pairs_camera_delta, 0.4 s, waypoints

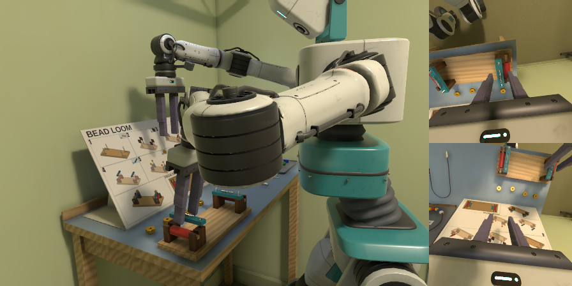R -143 -37 879, 4 98 18, -53 17 -83, 43. L -65 162 643, -14 95 29, -51 18 -84, 43. Base. Camera 358, -4 -98 -18

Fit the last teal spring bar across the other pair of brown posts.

R: position x=+1 y=+0 z=+1 rotation rx=+0.5 ry=+0.1 rz=-0.1 | L: position x=-34 y=-25 z=+16 rotation rx=+0.9 ry=-23.6 rz=-10.1 | base forward=+0 left=+0 turn_left=+0.0
